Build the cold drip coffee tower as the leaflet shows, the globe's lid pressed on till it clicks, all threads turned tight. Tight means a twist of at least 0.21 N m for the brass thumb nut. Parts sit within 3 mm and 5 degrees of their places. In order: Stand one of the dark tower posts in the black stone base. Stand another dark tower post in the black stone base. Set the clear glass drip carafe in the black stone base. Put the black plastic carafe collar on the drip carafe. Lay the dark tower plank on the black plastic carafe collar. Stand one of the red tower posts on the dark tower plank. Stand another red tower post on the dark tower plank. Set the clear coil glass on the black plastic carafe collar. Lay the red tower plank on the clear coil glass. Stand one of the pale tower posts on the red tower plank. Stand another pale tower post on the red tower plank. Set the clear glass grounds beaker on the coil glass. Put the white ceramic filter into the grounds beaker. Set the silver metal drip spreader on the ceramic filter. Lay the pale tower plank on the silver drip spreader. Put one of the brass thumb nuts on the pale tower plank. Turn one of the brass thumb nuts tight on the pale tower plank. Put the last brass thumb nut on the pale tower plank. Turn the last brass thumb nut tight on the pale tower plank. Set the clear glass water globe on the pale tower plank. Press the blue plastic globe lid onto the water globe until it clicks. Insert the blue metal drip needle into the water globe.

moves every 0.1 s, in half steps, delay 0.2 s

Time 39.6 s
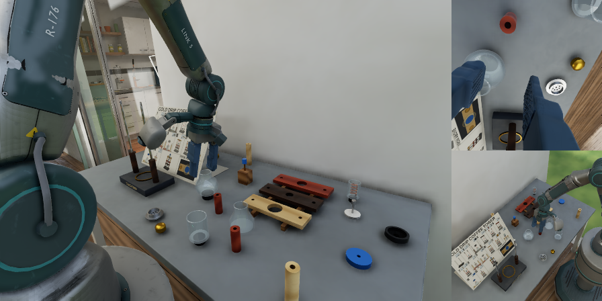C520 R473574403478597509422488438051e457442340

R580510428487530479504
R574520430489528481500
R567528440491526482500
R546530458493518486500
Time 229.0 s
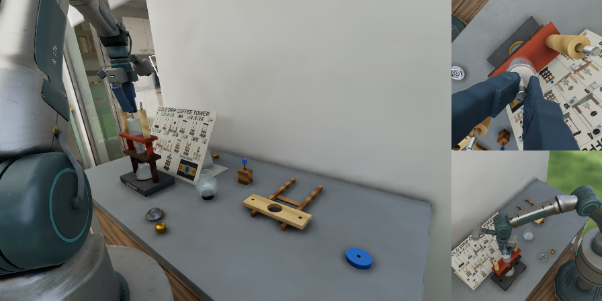C520 R410534460499600506519495598010e427455363

R500508496
R500510496
R502510496
R502508498
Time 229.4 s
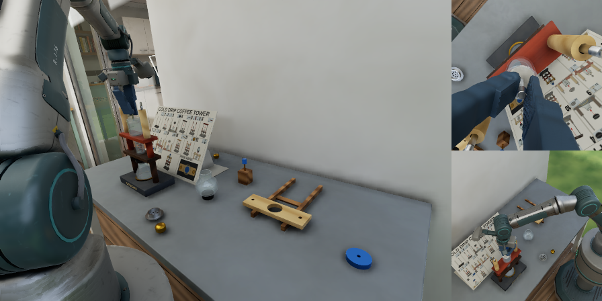C520 R410536460499600505519495598010e427455364

R500508498
R500508496
R500510496
R502508498
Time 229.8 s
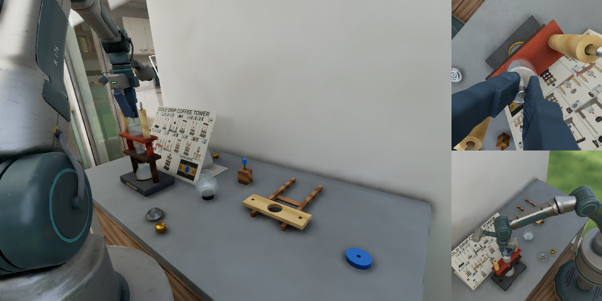C520 R410539460499600506519495598010e427455364

R502496496
hold
hold
hold
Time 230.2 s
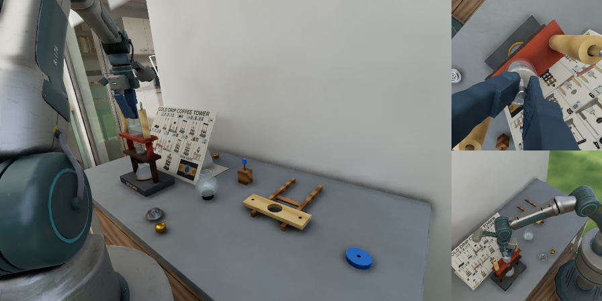C520 R410539460498600506519495598010e427455364

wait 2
R500486498
R500472498
R500464498
R502464498
R502466498
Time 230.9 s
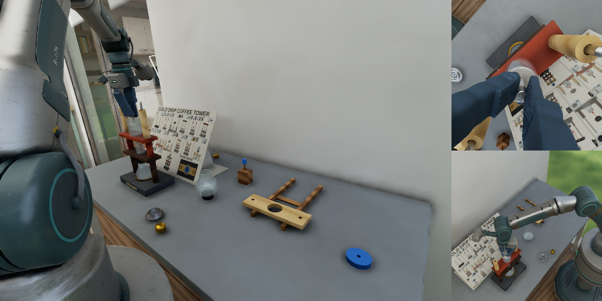C520 R410537460499600506519495598010e427455364

R502468498
R500478496
hold
hold
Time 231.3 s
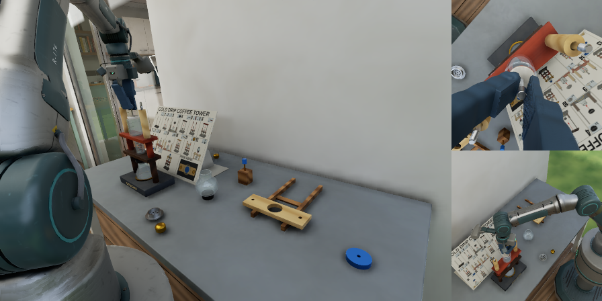C520 R410530460499600506519495598010e427454363

hold
R500500498
R500504496
R500508496
R500508496
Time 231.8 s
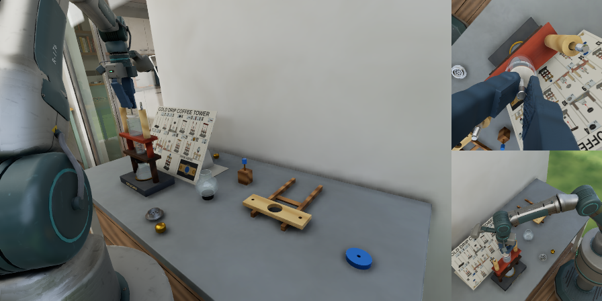C520 R410530460499600506519495598010e427454363

R500510496
R500510496
R502508498
R502508498
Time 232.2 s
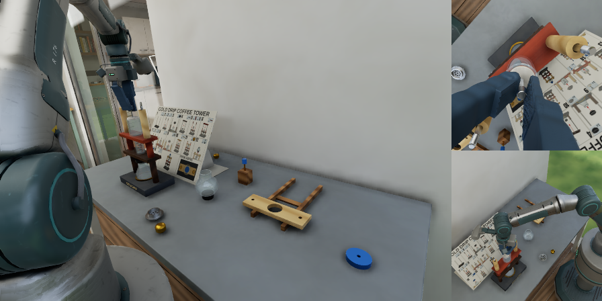C520 R410533460499600505519495598010e427454363

R502508498
R500510496
R500510496
R500510496
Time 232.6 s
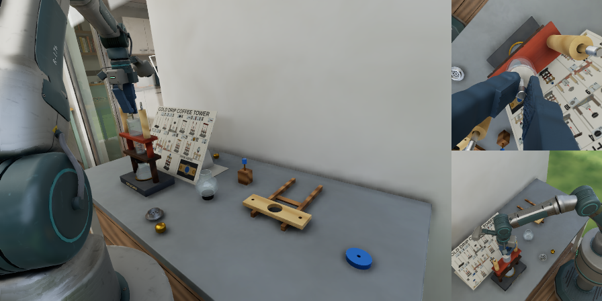C520 R410535460499600506519495598010e427455363

R500508498
R502508498
R502508496
R502508496
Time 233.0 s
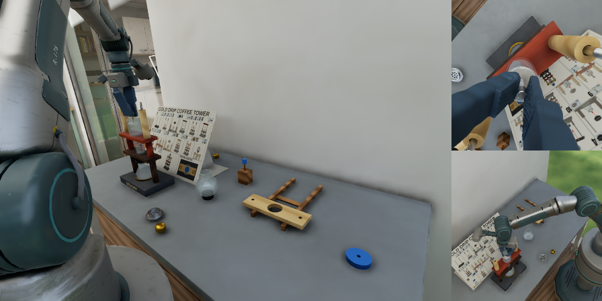C520 R410538460499600506519495598010e427455364

R500508496
R500508498
R502496498
R502496496
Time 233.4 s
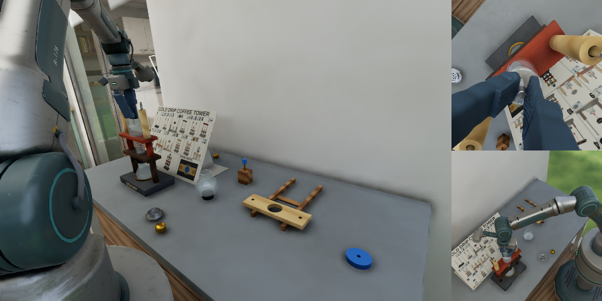C520 R410539460498600506519495598010e427455364

hold
hold
hold
hold
R500496500
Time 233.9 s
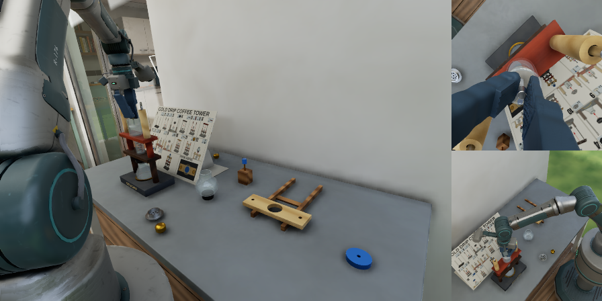C520 R410539460499600506519495598010e427455364

hold
R500498500
R500498498500500500506
hold
hold
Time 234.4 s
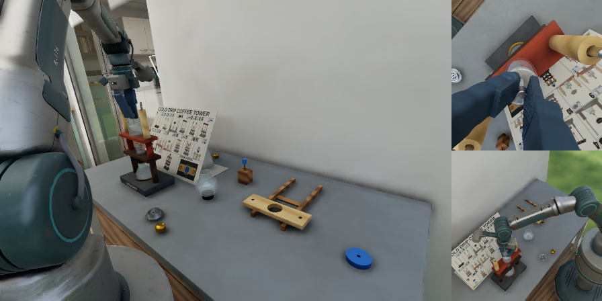C520 R410539460499600506519495598010e427455364

hold
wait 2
R500480496
R497462490
R489452473500502500500
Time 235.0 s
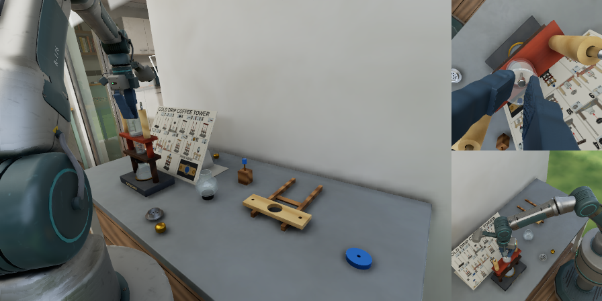C520 R410539460499600505519495598017e427456365

R479458449502504498505
R474470421502504498500
R479484401502506498510
R500492394500508500500
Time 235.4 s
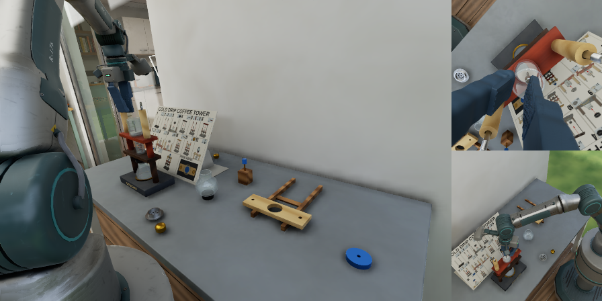C520 R407532456499600506521495598018e426451359

R527494394500508500508
R553494403500508500500
R569496410500508498508
R578498420500508498500
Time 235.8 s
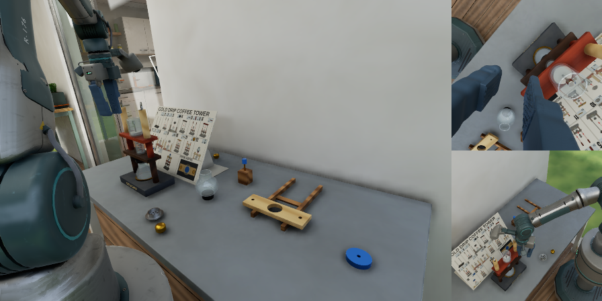C520 R407530435500600507525493596036e429441341

R582504424500508498506
R582520430500508498500
R577538434500508498504
R563564447500506498500
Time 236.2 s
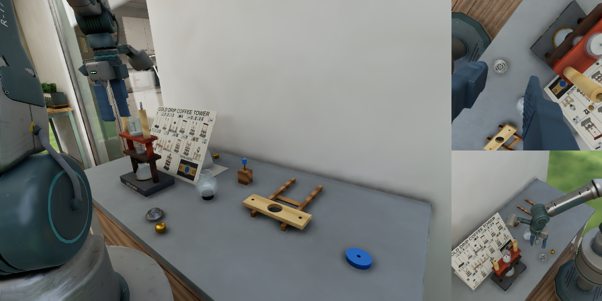C520 R422530418501600508531492595050e435435324

R550582457500504498500
R532598470
R519602481498502498500
R507606490
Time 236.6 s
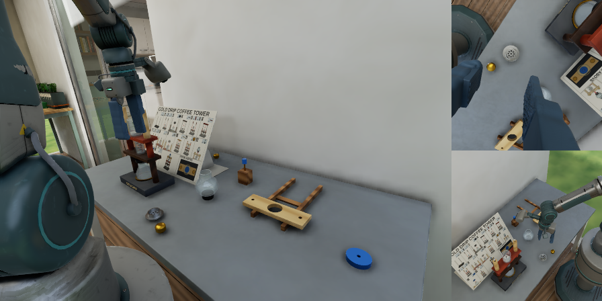C520 R436543408502600509535491593054e438434318

R502606496
R500608496
R500606496502500500500
R500602496
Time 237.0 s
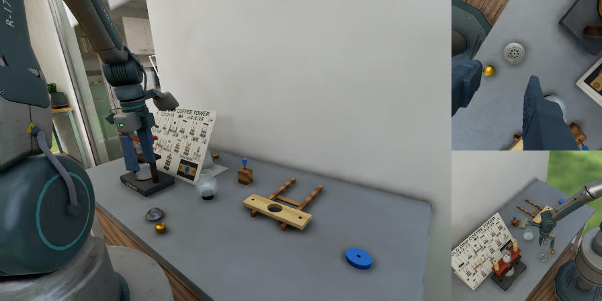C520 R438565405503600507536492593054e438437330

R500592498
R500572498
R500548498
R500522496
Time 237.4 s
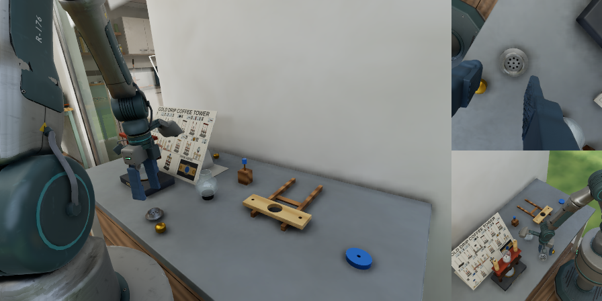C520 R438587405504600508536491593054e437443347

hold
hold
hold
hold
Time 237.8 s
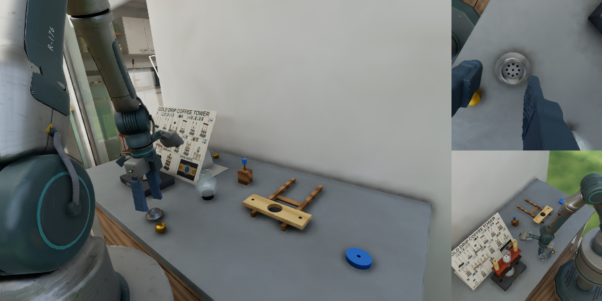C520 R438594405504600508536491593054e437447353

hold
hold
R500496500
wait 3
R500514502
R500530504
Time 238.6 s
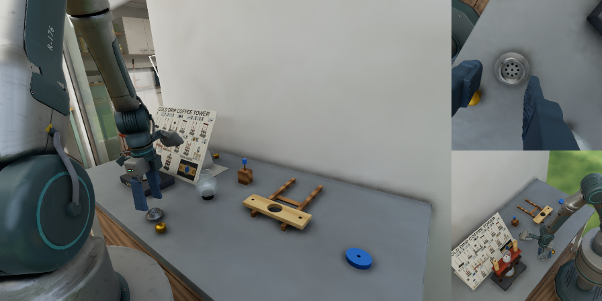C520 R438594406504600508536491593054e437447353

R498540504
R498538500
R500532496
R500522494
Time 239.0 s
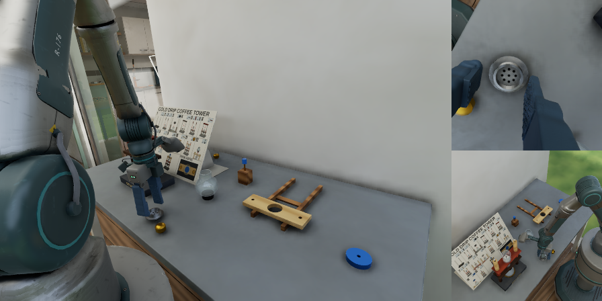C520 R438600407504600508536491593054e437450358

R500510494
hold
R500498498500500502500
R500498498500500502478
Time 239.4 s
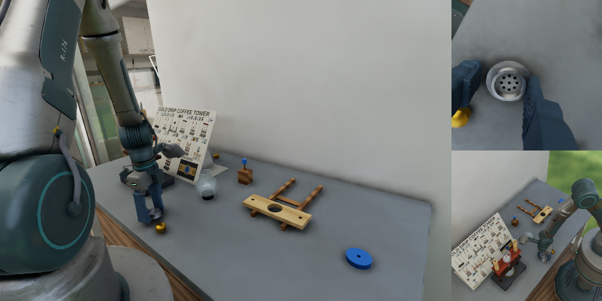C520 R438604406504600508536491593054e436453362

hold
hold
hold
hold
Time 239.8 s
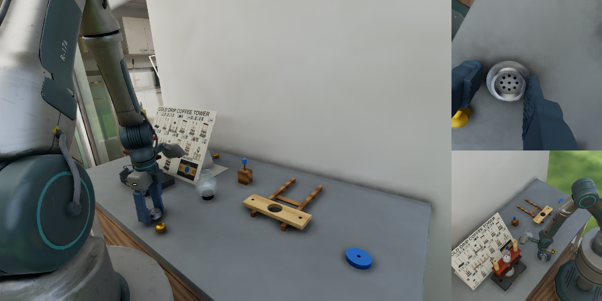C520 R438604406503600508536491593047e437453362

hold
R502500498500500500493
hold
R502498498
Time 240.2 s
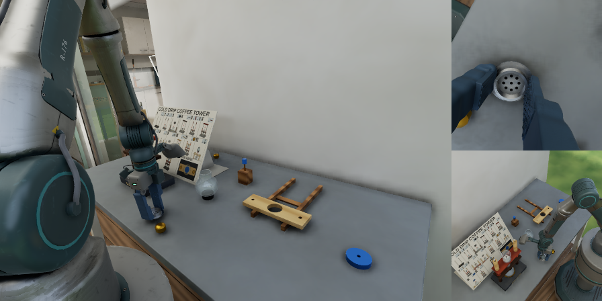C520 R438604406503600508536491593038e437453362

R502488498
R500474498
R500458498
R500450498
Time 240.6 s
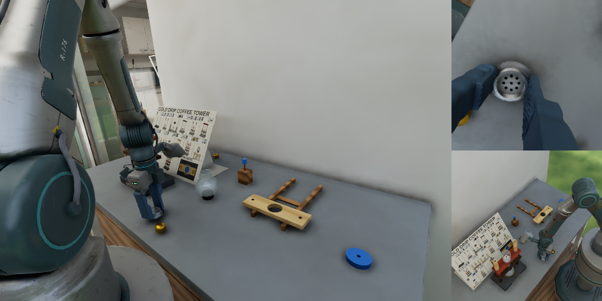C520 R438603406503600508536492593038e437453362

R502456498
R500468498
R500482498
hold
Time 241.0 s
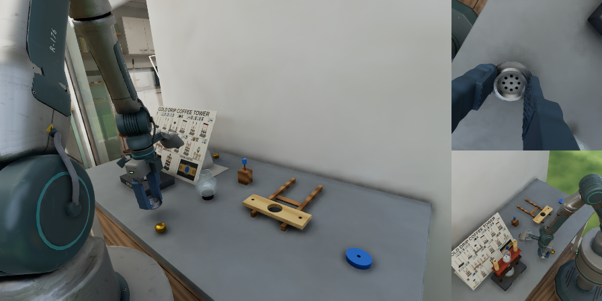C520 R438595406503600508536491593038e437448354

hold
hold
R502478498
R502456498
R502428498
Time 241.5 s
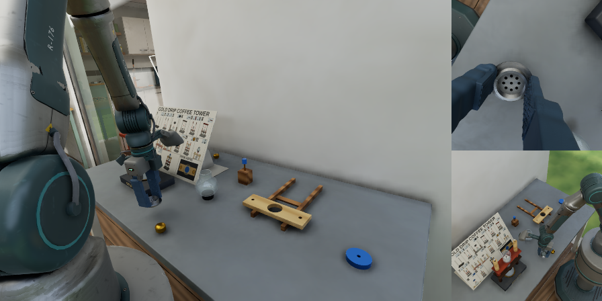C520 R438593406503600508536492593038e437447353

R500410498500500498500
R500394500
R500390498
R502388498
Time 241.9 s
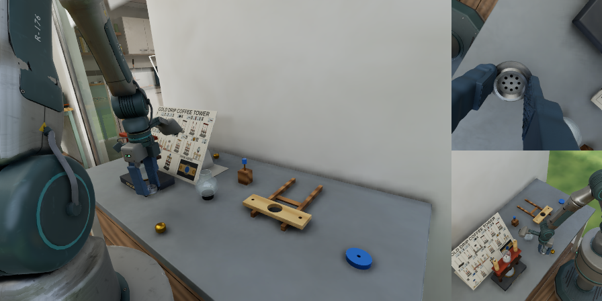C520 R438581406503600508536491593038e437441342

R500388500
R496390504
R489392511
R477396521
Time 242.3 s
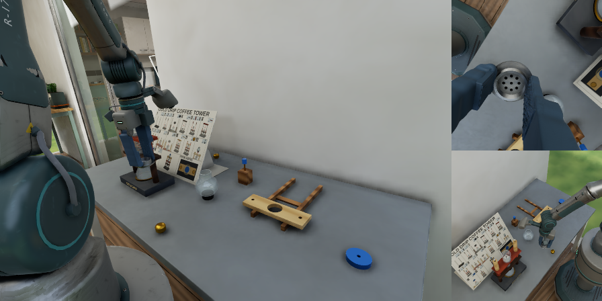C520 R438558406503600508536491593038e438435325

R464404534
R448422547
R435440559
R425462568
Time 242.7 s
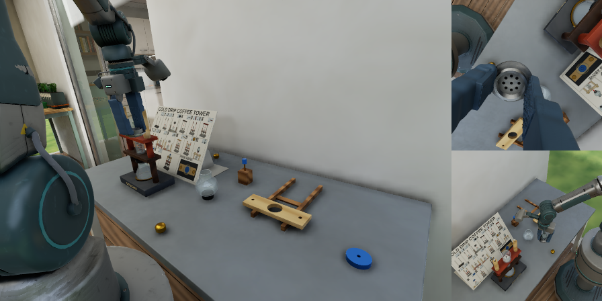C520 R433536410503600508536491593038e437434318

R422478572
R422488576
R426492582502500502500
R439494589
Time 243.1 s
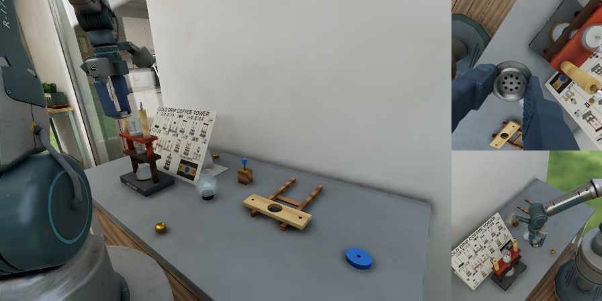C520 R419527424504600507536492593038e433437329

R457494594
R487496597
R513498593
R530508585
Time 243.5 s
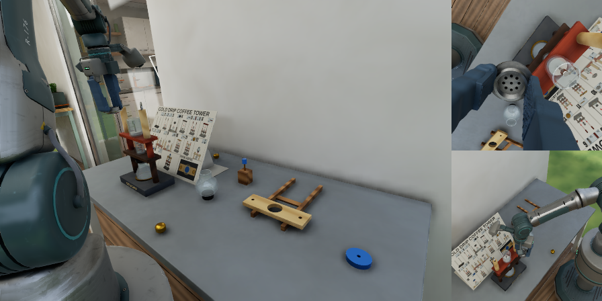C520 R406526442503600507536492593038e427444347

R534520570
R526530545
R513532519
R504518504
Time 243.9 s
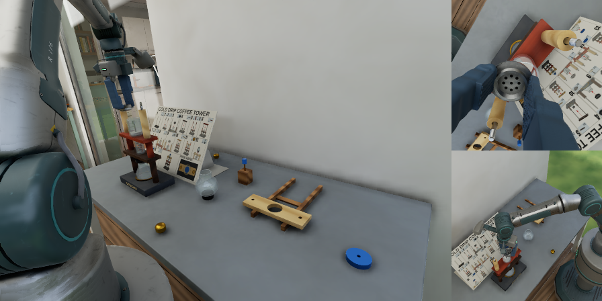C520 R410529460503600507536493593038e426454362

R502504498
hold
hold
hold
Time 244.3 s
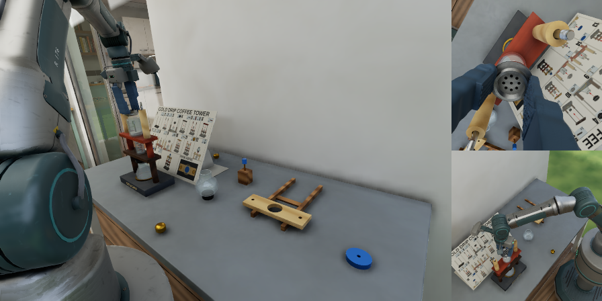C520 R411533463503600508536492593038e427456365

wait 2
R502496494
hold
R500496496
hold
R500498498
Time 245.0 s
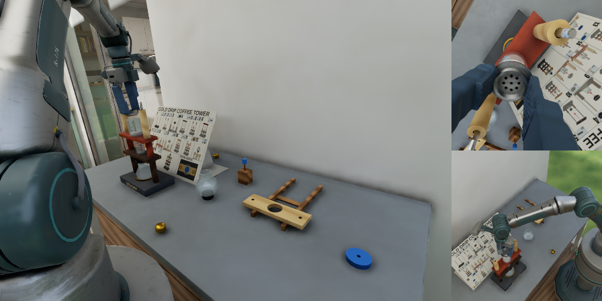C520 R412533463503600508536492593038e427456365

R502500498
R504504498
R504508498
R502508496
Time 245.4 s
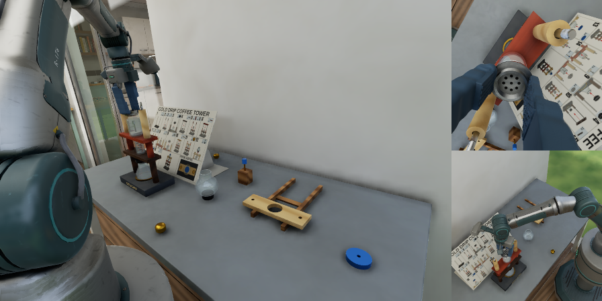C520 R412534463503600508536492593038e427456365

R500506496
R500506496
R500508498
R500508498
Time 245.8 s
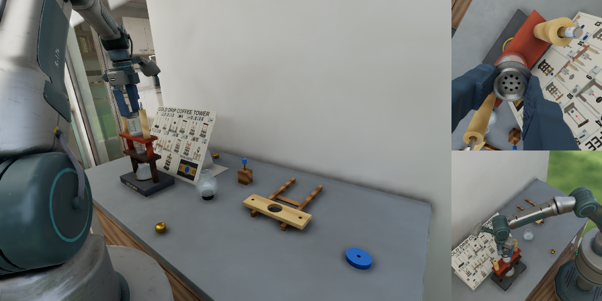C520 R412536463503600508536492593038e427456365

R500506496
R502506496
hold
hold
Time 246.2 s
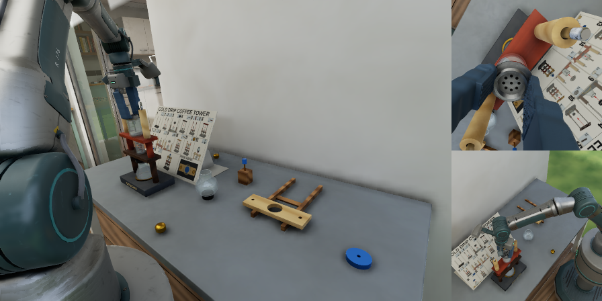C520 R412538463503600508536492593038e427456366

R500496498
hold
hold
hold
hold
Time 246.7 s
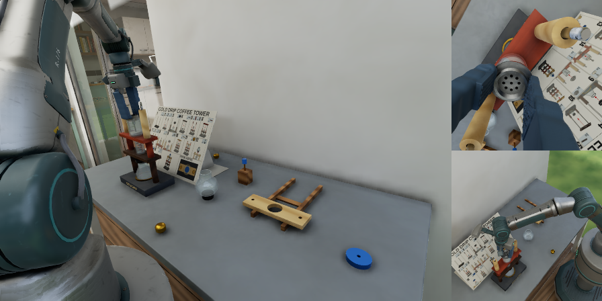C520 R412538463503600508536492593038e427457366

hold
R502498498500500500510
hold
R502496498500500500505
hold
R502494498502500500506
R502494498
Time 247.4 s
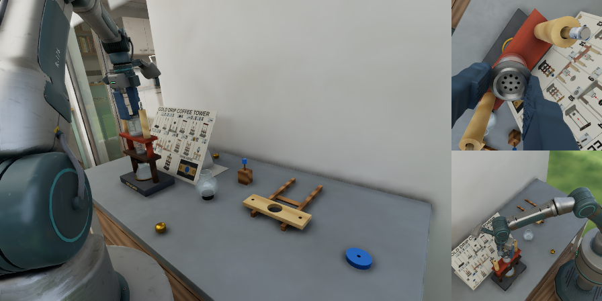C520 R412538463503600508536492593046e427457366

R500492498
R500494498
hold
hold
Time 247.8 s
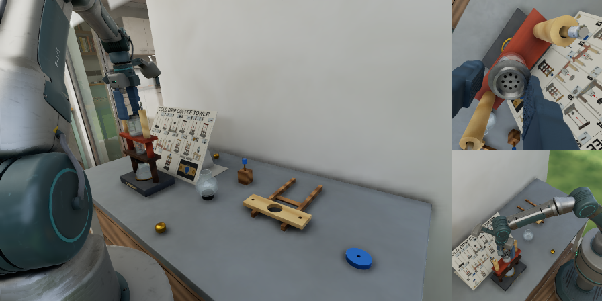C520 R412537464503600508536491593052e427456365

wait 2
R502478498
R502454500
R502424502
R502404500
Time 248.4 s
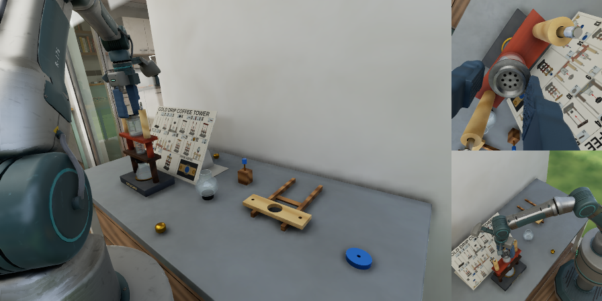C520 R412535464503600508536491593052e427456365

R508392496500502500500
R515396489
R533424478498504500500
R552458467498504502503
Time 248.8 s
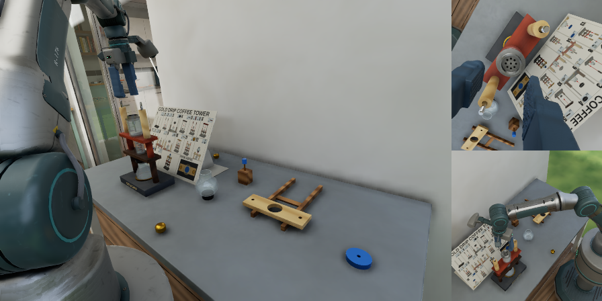C520 R413516464503600508536491593052e427455364

R576498456498506502503
R587526449500506502500
R589546445500508500500
R587556447498508500500
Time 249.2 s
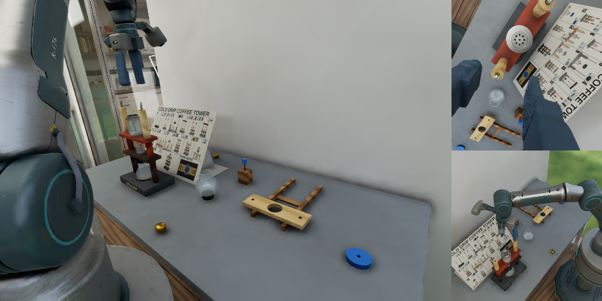C520 R425510457502600507539493592055e432451359

R585560447498506500500
R585562449498506502500
R583560450498506502503
R583560450498508500500
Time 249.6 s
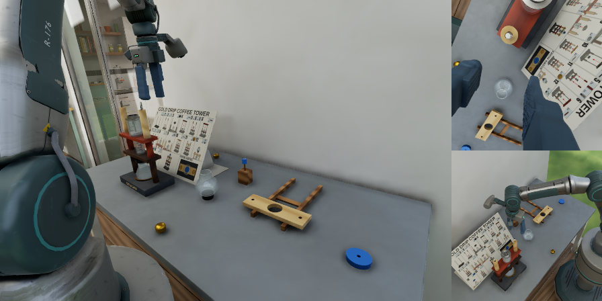C520 R443522447501600507544493590055e439445349

R583560450500508500500
R585560449500506500500
R585560449498506500500
R583562450498506500500
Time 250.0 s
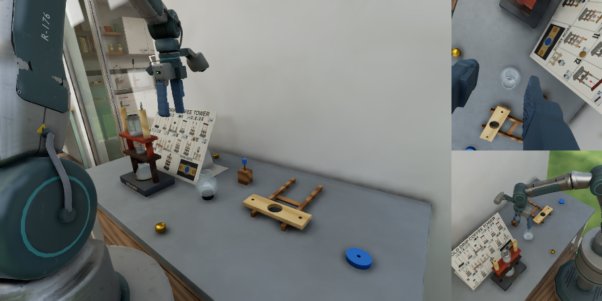C520 R460535438500600506549494587058e445442344

R583562450498506500500
R583560450498508500503
R584560452498508500500
R584560452500506500504
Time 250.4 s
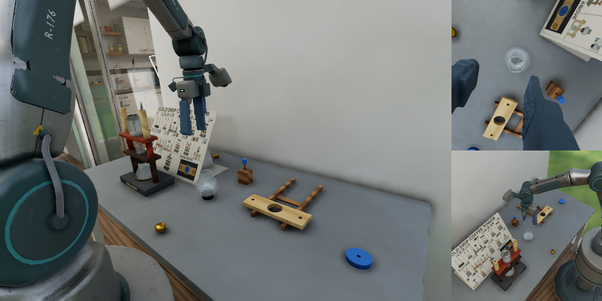C520 R478548428500600505553496585058e451442343

R583562450500506500500
R581560450498506500500
R582560452498508500500
R584562452498508500500
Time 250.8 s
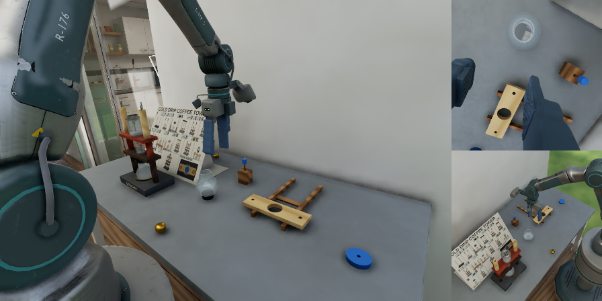C520 R495562418499600505557497582062e459444344

R584562452498506500500
R582560452498506500503
R582560452500506500500
R582560452500508500504
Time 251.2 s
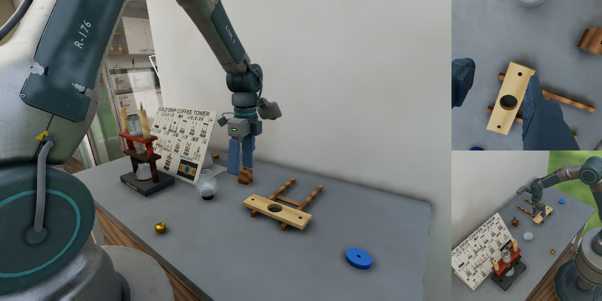C520 R513575408498600503561499579062e470449346

R580560454498508500500
R574554458498506498500
R556542467498504498500
R537526476
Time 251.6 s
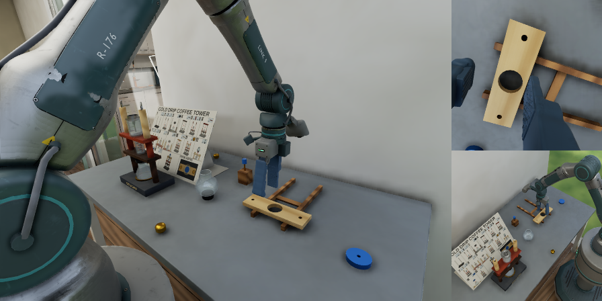C520 R530588399497600503565500576066e483455348

R517512489500502498500
hold
hold
R498496500
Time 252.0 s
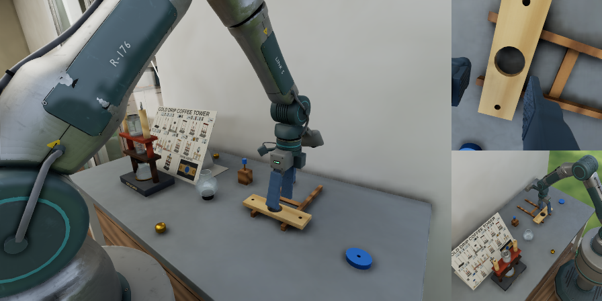C520 R537594395497600502566500575066e490460348

R498500500
R498514500500502500500
R498528500
R498540500498502500500
